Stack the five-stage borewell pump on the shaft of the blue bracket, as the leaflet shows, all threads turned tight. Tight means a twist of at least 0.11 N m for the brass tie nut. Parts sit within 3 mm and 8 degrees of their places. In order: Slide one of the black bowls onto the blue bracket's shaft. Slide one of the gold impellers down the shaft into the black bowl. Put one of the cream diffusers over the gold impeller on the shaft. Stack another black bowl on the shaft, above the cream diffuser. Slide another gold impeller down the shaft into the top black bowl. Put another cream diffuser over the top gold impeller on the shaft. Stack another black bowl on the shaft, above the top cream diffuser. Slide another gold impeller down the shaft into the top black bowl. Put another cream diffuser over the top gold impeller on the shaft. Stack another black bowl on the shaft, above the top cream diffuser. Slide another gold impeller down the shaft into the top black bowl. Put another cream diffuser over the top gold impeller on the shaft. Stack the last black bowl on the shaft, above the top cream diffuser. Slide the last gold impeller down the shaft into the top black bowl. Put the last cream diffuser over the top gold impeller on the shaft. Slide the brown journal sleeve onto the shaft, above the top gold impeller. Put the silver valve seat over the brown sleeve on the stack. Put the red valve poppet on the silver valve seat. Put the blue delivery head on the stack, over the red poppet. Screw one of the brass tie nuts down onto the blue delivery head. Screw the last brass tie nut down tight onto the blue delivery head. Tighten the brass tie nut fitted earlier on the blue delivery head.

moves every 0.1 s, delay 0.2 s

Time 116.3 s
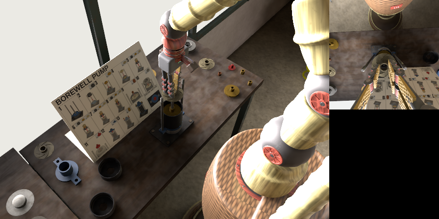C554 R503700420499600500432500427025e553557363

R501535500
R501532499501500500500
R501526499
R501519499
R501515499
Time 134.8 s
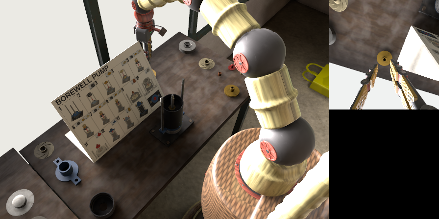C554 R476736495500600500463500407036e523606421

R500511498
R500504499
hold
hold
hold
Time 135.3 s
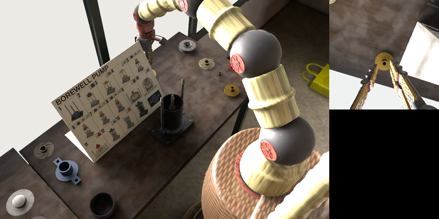C554 R476746495500600500463500407036e521612423

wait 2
R500497498
R500497497
hold
R500498498
hold
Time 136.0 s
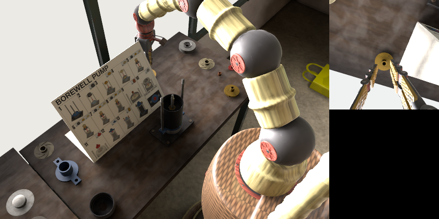C554 R476746495500600500464500407036e521612423

hold
R501504499
R501509499
R501516499
R501517499
R501514498
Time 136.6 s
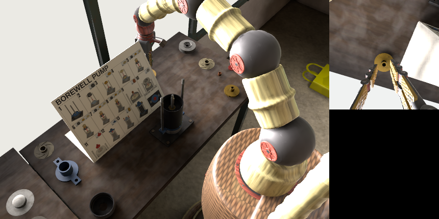C554 R476749495500600500463500407036e521613424

R501508499500499501500
R500503499
hold
R500498498
hold
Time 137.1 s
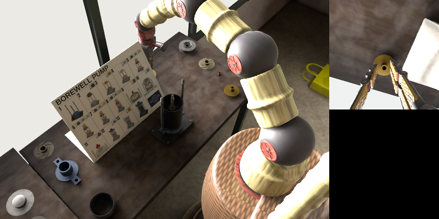C554 R477755495499600500464499407036e520618425

hold
R501498499500500500464
hold
hold
hold
hold
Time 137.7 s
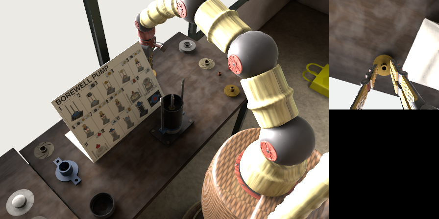C554 R477755495499600499464499407036e520618425

hold
hold
hold
hold
hold
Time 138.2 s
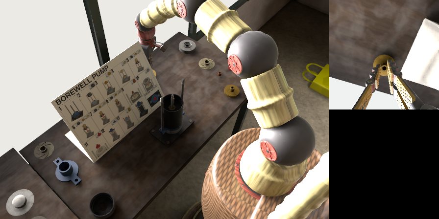C554 R477755495499600499464499407018e520618425

hold
hold
R500494499
R500488499
R500476499
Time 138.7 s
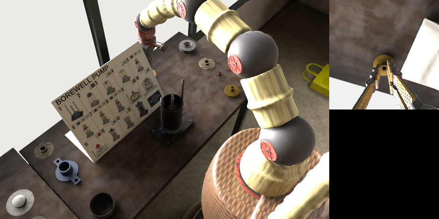C554 R477755495499600499464499407018e520618425

R500465498
R500454498
R500446499
R501441499
R501439499
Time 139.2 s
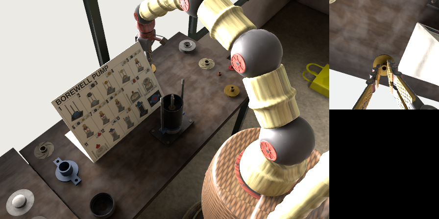C554 R477743495499600500464500407018e522609422

R500439499
R500440499
R500440500
R500439499
R501440498500501499500
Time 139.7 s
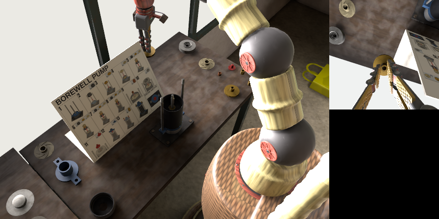C554 R477714494499600500464500407018e526594415

R501442496500503499500
R503448492500504500500
R504455488500505500500
R506465481500505500500
R507474477500504500500
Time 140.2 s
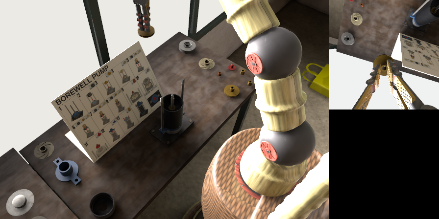C554 R477689494500600500462500407018e531582408

R510483470499504500500
R512491464499505500500
R515497456499505500500
R517501450500506500500
R518503445500507500500
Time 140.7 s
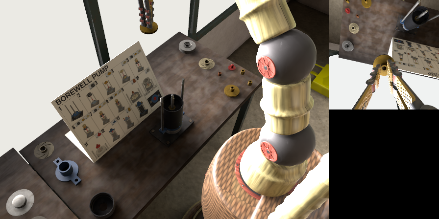C554 R481675481499600500454500411018e536571397

R518504444499507499500
R519505445499507499500
R519507445499507500500
R519508445499507500500
R519508446499507500500
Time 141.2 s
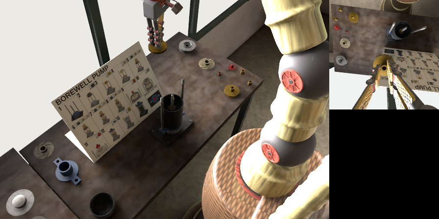C554 R490678455499600501444500417018e545560378

R517509449499506500500
R515511454499506500500
R513516461498505500500
R511521469
R509524477
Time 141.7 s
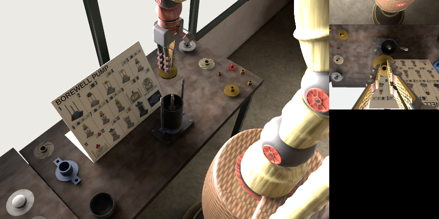C554 R499683429499600501435500424018e555555362

R506523486
R503519494500500500500
R502514498
R501507500
hold
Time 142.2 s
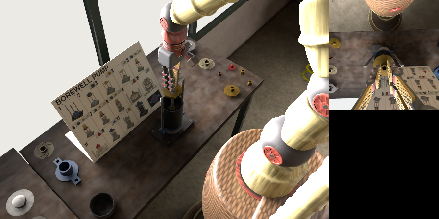C554 R503695419499600499433499426018e555556360

hold
hold
hold
R501499500
hold
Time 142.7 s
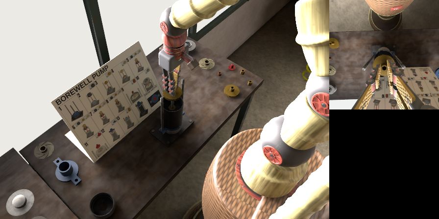C554 R503697419499600500433499426018e554557361

R502499501
hold
R501498500
hold
hold
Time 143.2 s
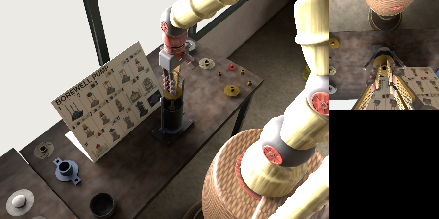C554 R503698420499600500433499426018e554557362

R501503499
R501508499
R501513499
R501515500
R501517500
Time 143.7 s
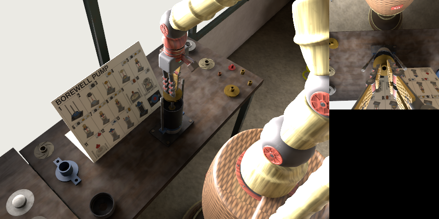C554 R503700419499600500433499426018e553557363

R501519500
R501522499
R501525499
R500523499
R500518499
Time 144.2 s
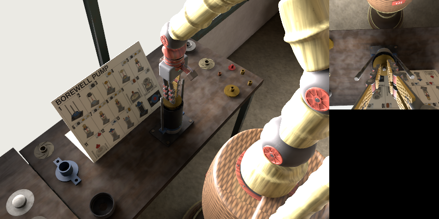C554 R503711420499600500433499426018e548561368

R500511500
R500506500
R500502499
hold
hold
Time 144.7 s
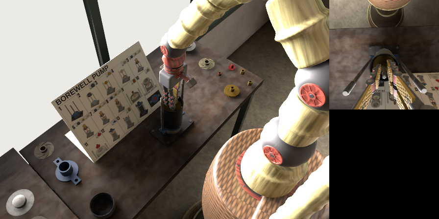C554 R503719420499600500433499426018e544565373

R500499499500500500511
hold
hold
hold
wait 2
R502494500
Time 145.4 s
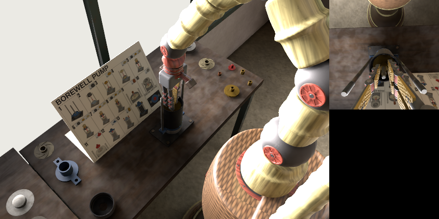C554 R503719420499600500433499426025e544565373

R502488500
R501478500
R501467499
R501457500
R501451500
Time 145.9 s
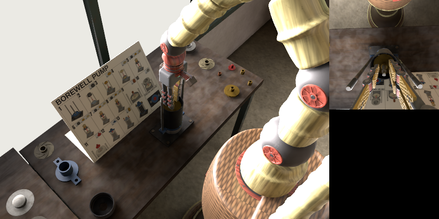C554 R503715420499600500433499426029e546563371

R502452503
R504457507
R508465515
R512473524
R518480534
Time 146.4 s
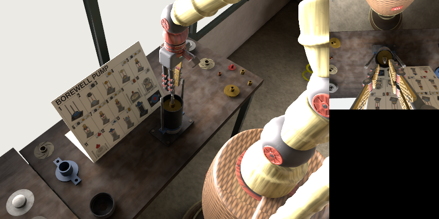C554 R504693421499600500433499426029e556556360

R522485541
R523490544500501499500
R522495542
R521504540
R521515540
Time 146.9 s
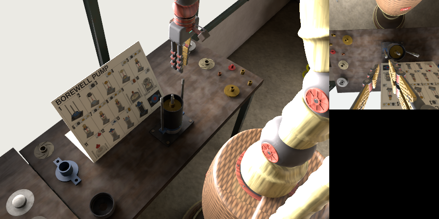C554 R512684438499600499433498426029e558555364

R522527541
R521533541
R521536540
R521536539
R521536538
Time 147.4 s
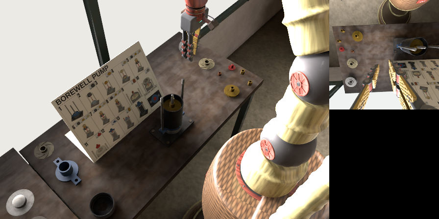C554 R522693459499600498432498426029e555561382

R520536538
R520536539
R520537539
R520536539
R520536539
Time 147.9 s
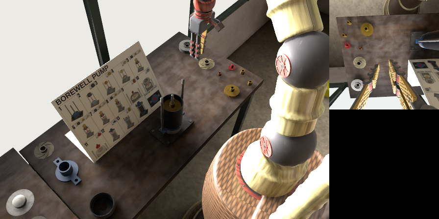C554 R531710477499600498432498426029e555574403

R520535539
R519536538
R518533536
R516530532
R514525526
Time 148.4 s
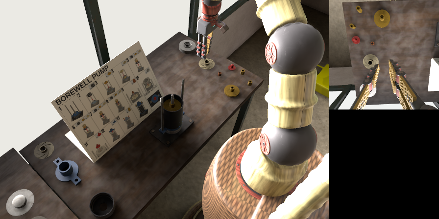C554 R542730500499600498432498426029e557592422

R510522519
R507517513
R503512506
R501507502
hold
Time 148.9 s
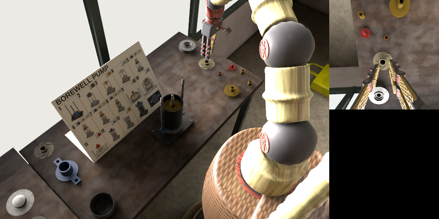C554 R548743512499600499432499426029e560606433

hold
hold
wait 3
R499498498
hold
hold
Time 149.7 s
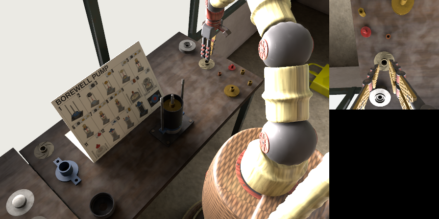C554 R548746513500600500432500426029e560608434

hold
R501503498500500500513
R501508498
R501513498501500500500
R501513500
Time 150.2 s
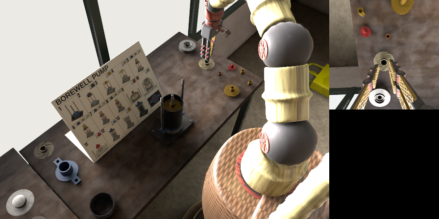C554 R548747513500600500432499426029e560608434

R501514499
R500513499
R500511498
R500508498
hold
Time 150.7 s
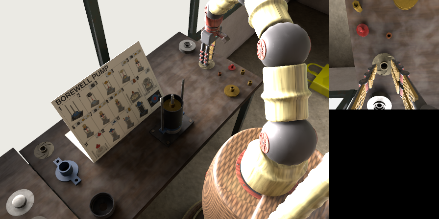C554 R548754513500600500432500426042e559613436

R500500499
hold
hold
R501498499500500500460
R501498499500500500460
R500498499500500500460
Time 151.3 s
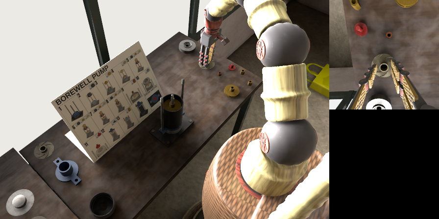C554 R548757513500600500432500426042e559614437

hold
R500498498500500500462
hold
hold
hold
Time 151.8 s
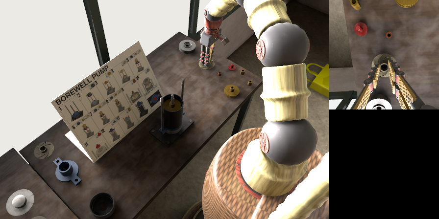C554 R548757513500600500432500426025e559615437

hold
hold
R500497499
R500491499
R500483499
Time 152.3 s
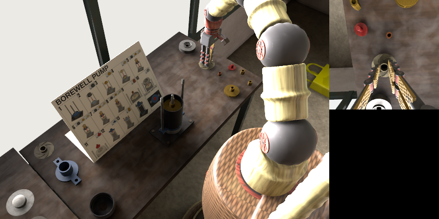C554 R548757513500600500432500426025e559615437

R500470499
R500461498
R500453498
R499453494
R495456488
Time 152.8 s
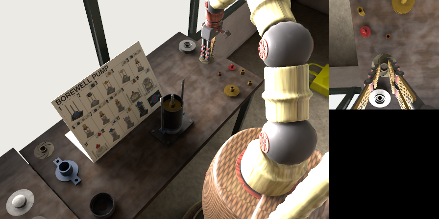C554 R548745513500600501432500426024e560608434

R491461481
R486464471
R483466464
R480466458
R479467456
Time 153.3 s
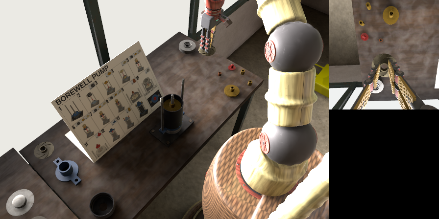C554 R544725504500600501432500426024e559592423

R479466456
R479466456
R479466455
R479467455
R479467455
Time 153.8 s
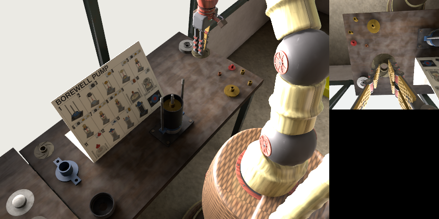C554 R535710485500600501432501426024e556575404

R479466455
R479466456
R479466456
R478468455
R478472455
